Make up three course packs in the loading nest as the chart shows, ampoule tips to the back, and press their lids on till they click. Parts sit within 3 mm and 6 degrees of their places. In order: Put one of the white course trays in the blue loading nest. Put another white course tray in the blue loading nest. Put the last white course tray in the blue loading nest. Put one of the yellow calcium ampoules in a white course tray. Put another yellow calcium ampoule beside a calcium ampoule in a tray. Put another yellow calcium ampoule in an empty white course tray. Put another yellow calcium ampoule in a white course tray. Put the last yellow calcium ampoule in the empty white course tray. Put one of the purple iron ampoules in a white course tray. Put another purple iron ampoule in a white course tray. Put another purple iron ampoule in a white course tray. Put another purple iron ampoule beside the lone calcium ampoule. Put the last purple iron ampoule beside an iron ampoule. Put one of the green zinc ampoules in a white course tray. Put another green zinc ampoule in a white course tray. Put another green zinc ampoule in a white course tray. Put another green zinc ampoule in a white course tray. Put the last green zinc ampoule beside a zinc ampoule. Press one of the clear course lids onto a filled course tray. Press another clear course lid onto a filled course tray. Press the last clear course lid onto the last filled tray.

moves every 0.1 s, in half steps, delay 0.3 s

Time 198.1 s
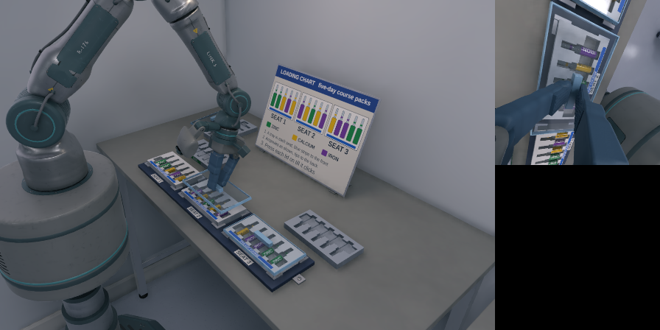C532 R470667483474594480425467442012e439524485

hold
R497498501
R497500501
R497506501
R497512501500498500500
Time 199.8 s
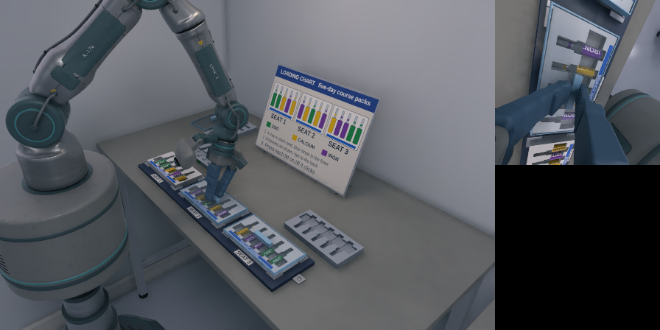C532 R469673483473594479426466442012e444528486

R497498501500500500505
hold
hold
hold
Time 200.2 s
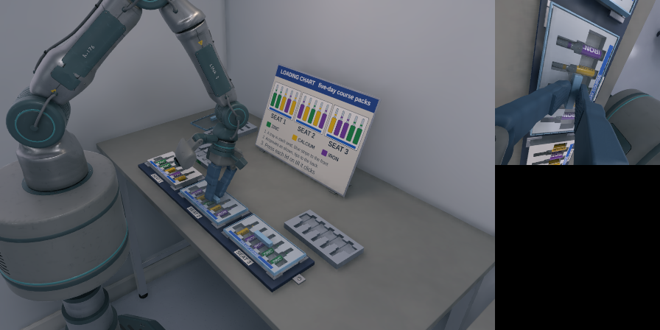C532 R469673483473594480426467442019e443528486

R497498501501500498500
hold
hold
hold
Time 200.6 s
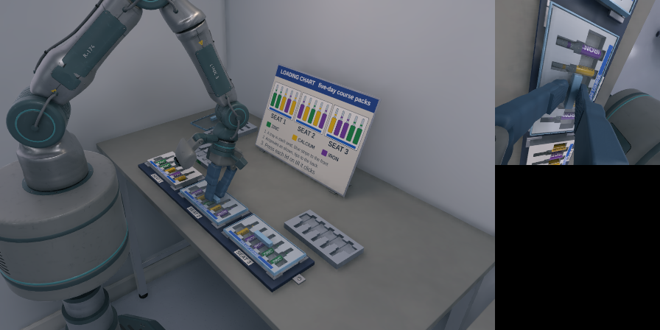C532 R469673483473594479426466442017e443528486

hold
R498490499
R499478502
R496460514500504500500
R493450535500510500500
R492456572500520500500
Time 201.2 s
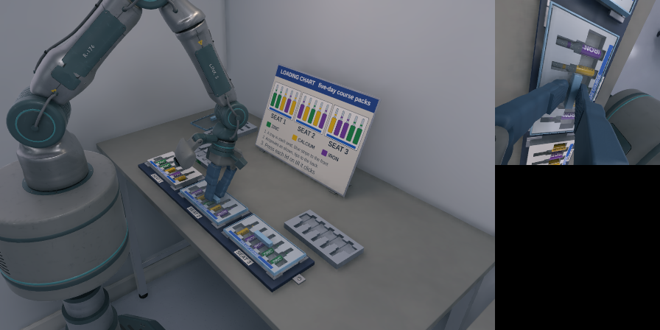C532 R469673483474594480426467441017e443527486

R492472608500528500500
R490488632500534500500
R489496642502538501500
R488498645502538501500
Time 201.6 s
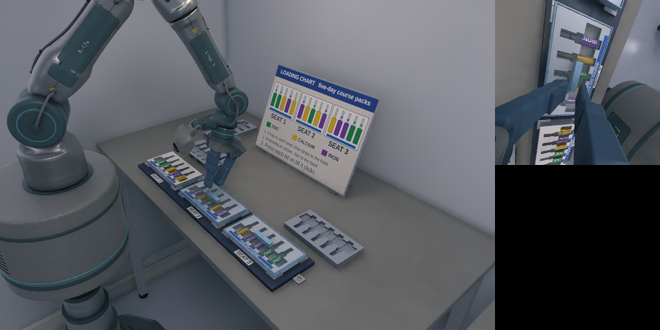C532 R469665490473594481422467447017e438523488

R490498645504538501500
R489498647504540501500
R490500646504540501500
R489498646502540500500
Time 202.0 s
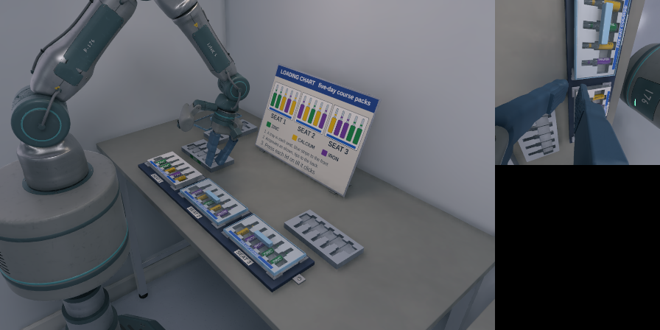C532 R467663522469594489410467471017e436527504

R491498646502540500500
R491498645504538500500
R491500646504538500500
R490498646504540499500
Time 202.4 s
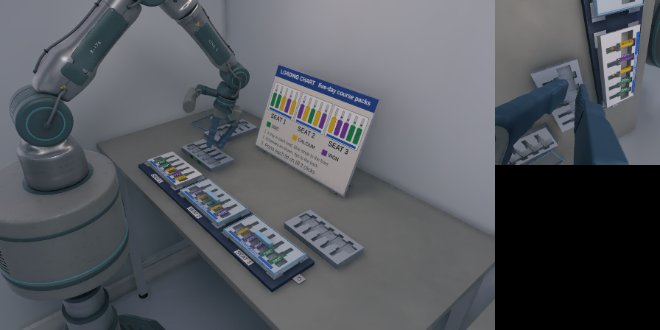C532 R466663547467594497406467493017e435531513

R491498645502540500500
R492498644502540499500
R494500645504540498500
R493498646504540500500
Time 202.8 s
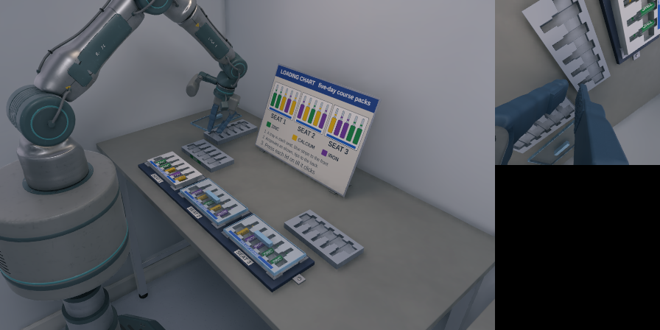C532 R465663581468594507408467522017e432541528

R493498645504538500500
R494502641502538499500
R496510635502538499500
R496528613503532500500
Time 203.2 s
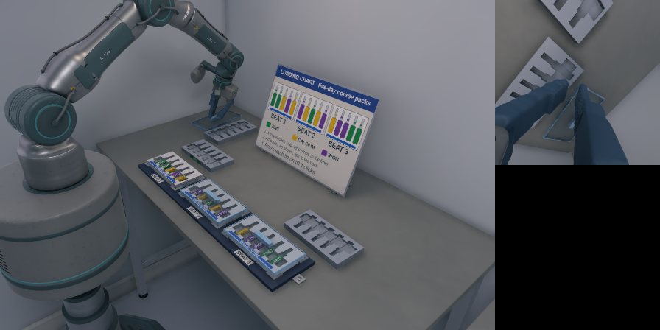C532 R464663607471595514416467543017e430549536

R497542582504524499500
R498540544504514498500
R500526516
R503512500
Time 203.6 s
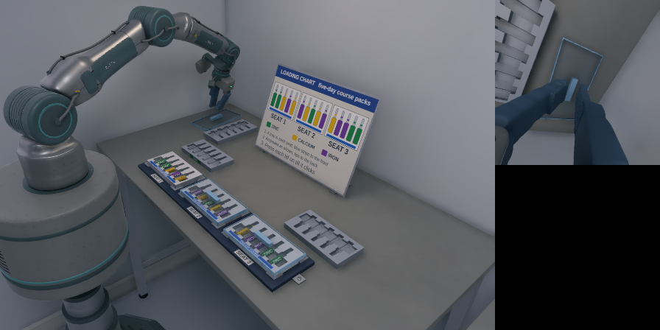C532 R463667636475595521430468564017e428572550

hold
hold
hold
hold
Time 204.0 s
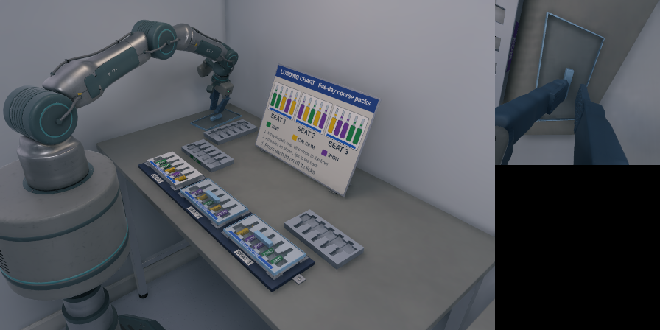C532 R463672640477595523433467567017e428575551

hold
R499496494
R501496493
hold
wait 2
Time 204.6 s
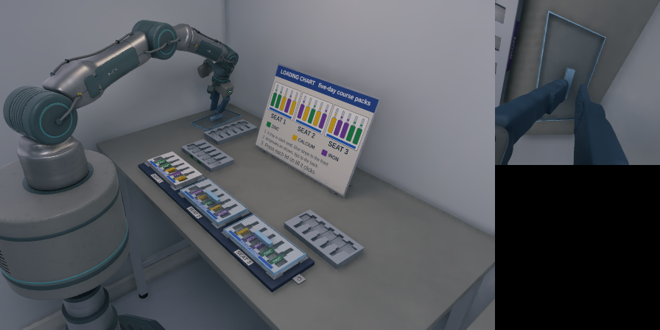C532 R463672640477594523433467567017e428575551

R500506497
R500516500497500500500
R500526500
R498528499
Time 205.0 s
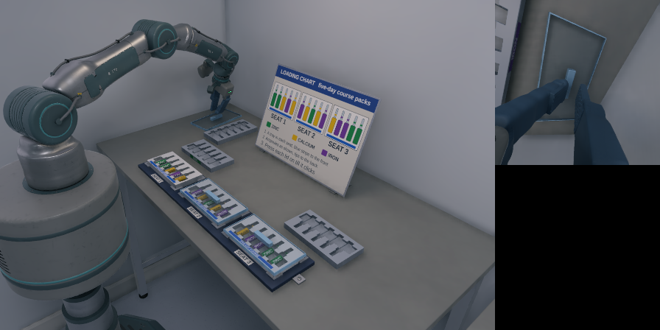C532 R463673640477594523433467566017e428575551

R500522497
R498518496
R501510496
R499506494502500501492
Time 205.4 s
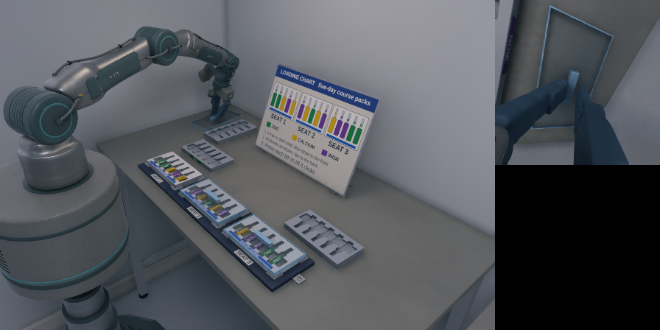C532 R463678640477595522433468567017e428580552

R501500496
hold
hold
hold
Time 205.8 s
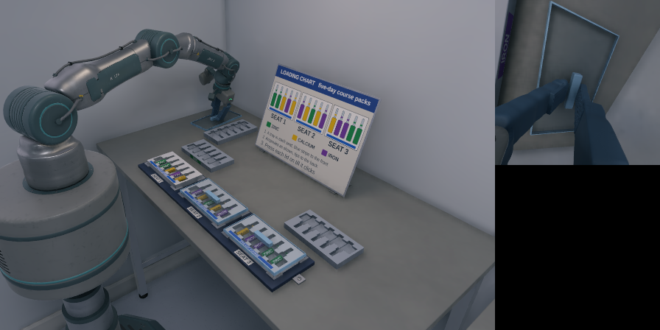C532 R463681640476594523433467567013e429582552

R498490496500500497495
R498478493500498497504
R493450479500492500500
R488426457500484500500
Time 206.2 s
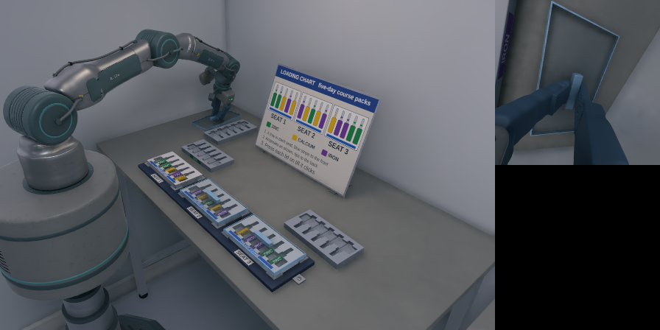C532 R464680640477595522433468567012e429581552

R478416417500472500500
R469426384500460500500
R464452363499450501500
R463476357497446503500
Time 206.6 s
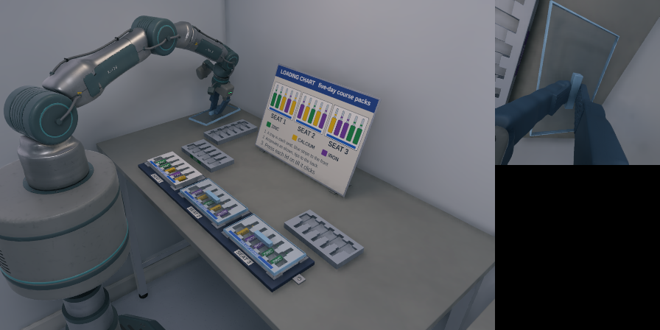C532 R462670634476595521428468561012e428572550

R462494355497446502500
R462498356497448502500
R463500354496446502500
R462498354496446501500
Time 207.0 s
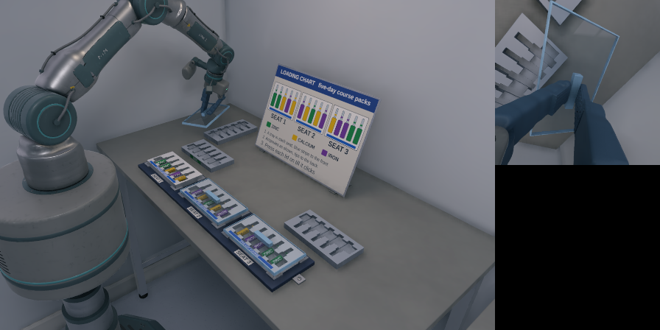C532 R455662608470595513411468533012e426548539

R464500354496446501500
R462498354496446501500
R464500354498446500500
R464498355498448500500
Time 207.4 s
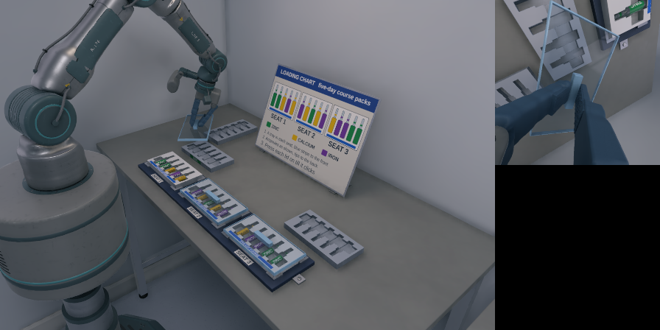C532 R446662575467595499406467495012e423532526

R465500357496448500500
R468504362496450499500
R472518387496458501500
R479528415497468501500
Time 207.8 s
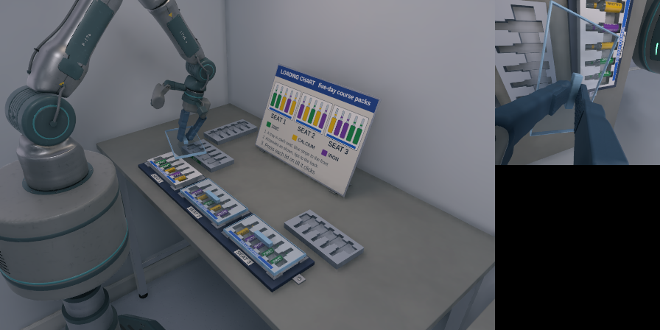C532 R440662550469595489412468465012e421524518

R488528452497480501500
R495520479
R499510495
hold
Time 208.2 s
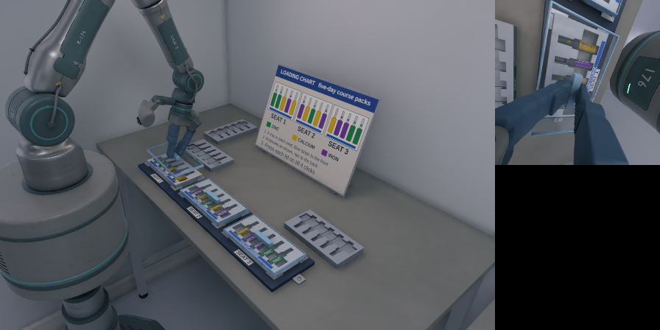C532 R435666529473594481425467443012e420520512

hold
hold
hold
hold
R499498502
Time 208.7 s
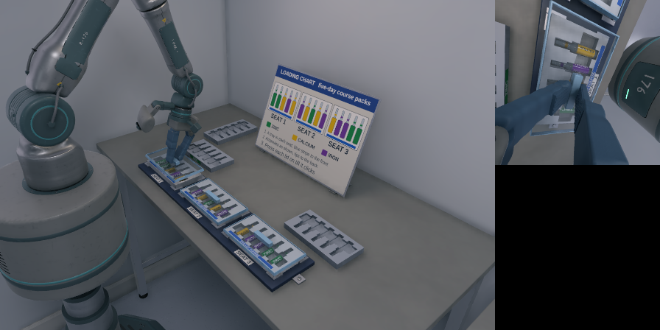C532 R434668528474594480426467442012e421521513

hold
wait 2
R498506499498500499500
R496514500
R497516501497500501500
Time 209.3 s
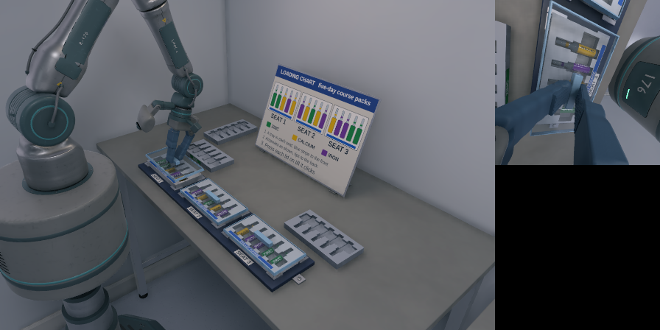C532 R435668528474594480426467442012e421521513

R498514499
R498510499
R498510499
R498510499
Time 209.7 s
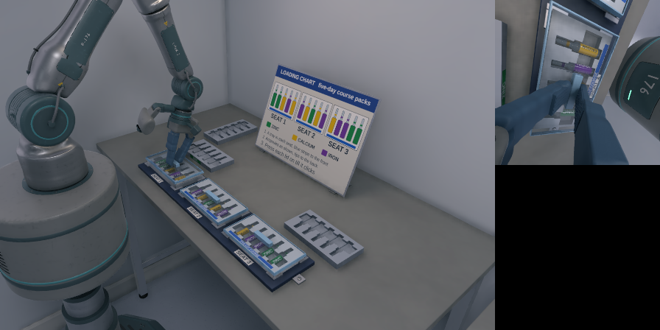C532 R434671528473594478426465442012e422523515

R499514497
R498514496
R498520496
R497520498
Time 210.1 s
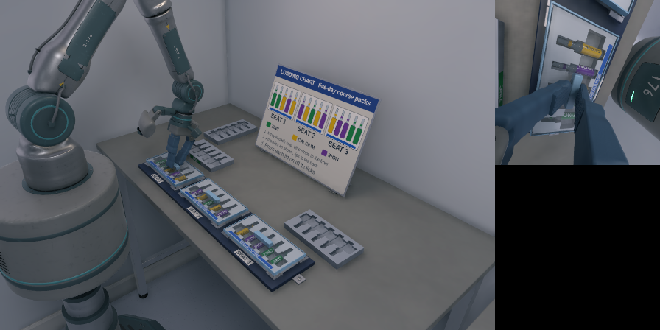C532 R434673528473594478426465442012e424525517

hold
R498510499
R498500499501500498510
R498498499501500498505
hold
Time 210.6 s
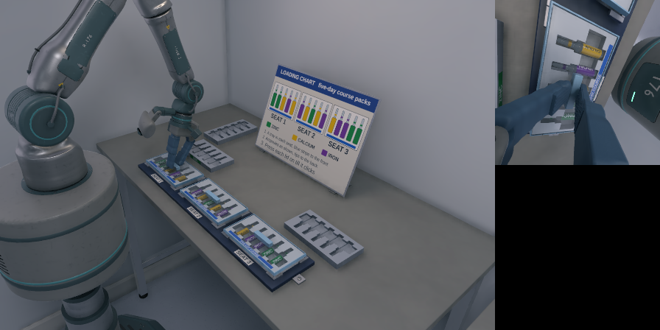C532 R434674528473594478426465442012e424525517

hold
hold
hold
R500490500
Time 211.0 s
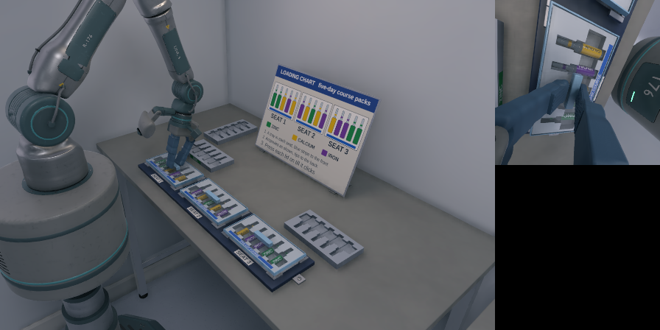C532 R434673528473594478426466442017e424525516

R497476498
R487450490
R476424478500500500533
R464408471
R458402468
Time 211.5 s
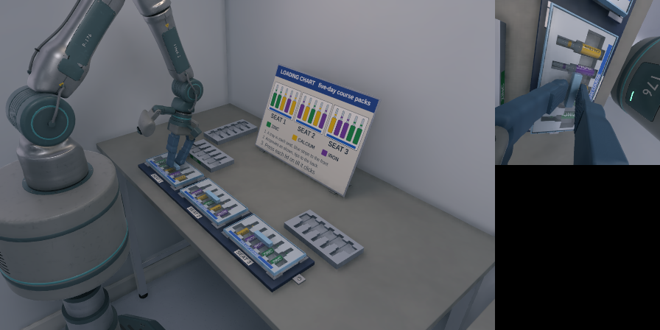C532 R434672528474594478426466442017e422524515

R468404476
R485412486
R496438495
R498462499
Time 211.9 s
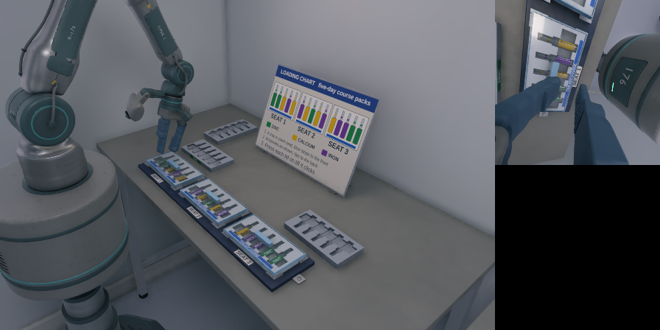C532 R427652523474594479426467442050e406508501

hold
R498494499
hold
hold
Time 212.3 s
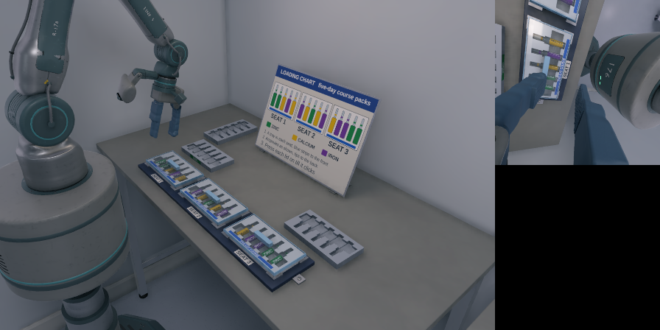C532 R426642522474594479426466442050e401505496

hold
hold
hold
hold
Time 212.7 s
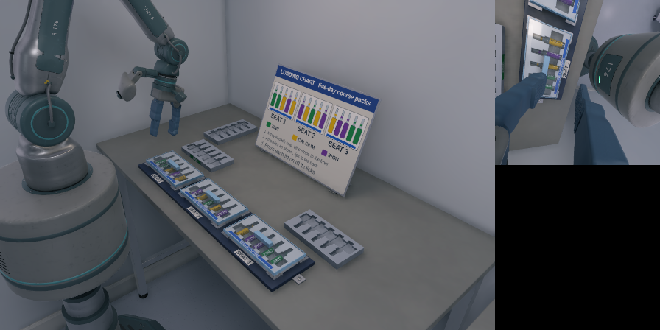C532 R426641522474594478426466442050e401505495

hold
hold
hold
hold
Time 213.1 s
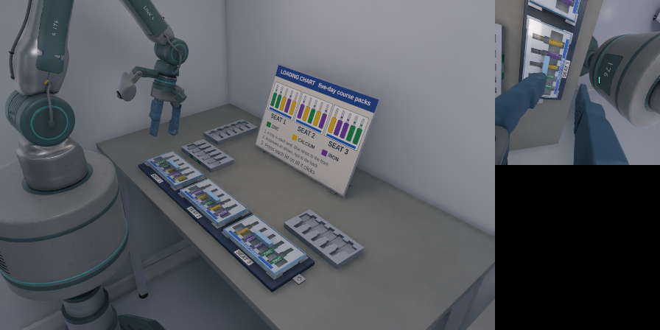C532 R426641522474594478426466442050e401505495

done
